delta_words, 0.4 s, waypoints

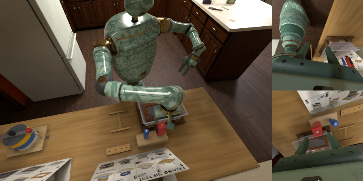R 121 592 275, -1 100 0, -99 -1 -17, 63. L 352 718 748, -45 83 -32, 19 -26 -95, 57. Base. Camera 854, -2 78 62, 100 2 0

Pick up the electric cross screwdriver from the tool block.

R down 82 near 4 tipnear 1 ccw 3 tipright 1 close 2 B500500500
